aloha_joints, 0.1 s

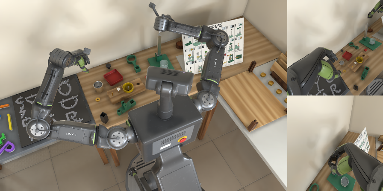R joints 116 42 -90 100 60 -105 137, 573 -247 358, 60 15 -78, 23 -97 -1, 24, tips 14 25 124, 24 65 125, 6 65 125, -10 43 56, -22 42 51. L joints 122 63 -72 105 108 -91 41, 399 226 411, -6 -25 -97, -96 27 0, 37, tips 15 -21 125, 23 -73 125, 6 -73 125, -10 -40 66, -21 -39 59. Torso joints 338. Base. Camera -429 274 1309, 52 -21 -83, -41 -91 -3
[2.126, 1.093, -1.257, 1.836, 1.886, -1.584, 0.715, 0.38, 0.015, -0.021, 0.125, 0.023, -0.073, 0.125, 0.006, -0.073, 0.125, -0.010, -0.040, 0.066, -0.021, -0.039, 0.059, 2.031, 0.727, -1.572, 1.739, 1.050, -1.824, 2.398, 0.26, 0.014, 0.025, 0.124, 0.024, 0.065, 0.125, 0.006, 0.065, 0.125, -0.010, 0.043, 0.056, -0.022, 0.042, 0.051, 0.338, 0.000, 0.000, 0.000]

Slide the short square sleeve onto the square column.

[2.126, 1.093, -1.257, 1.836, 1.887, -1.584, 0.715, 0.38, 0.015, -0.021, 0.125, 0.023, -0.073, 0.125, 0.006, -0.073, 0.125, -0.010, -0.041, 0.065, -0.021, -0.039, 0.059, 1.988, 0.661, -1.604, 1.658, 1.011, -1.893, 2.511, 0.10, 0.016, 0.047, 0.117, 0.022, 0.053, 0.122, 0.005, 0.055, 0.121, -0.010, 0.043, 0.056, -0.022, 0.042, 0.051, 0.338, 0.000, 0.000, 0.000]
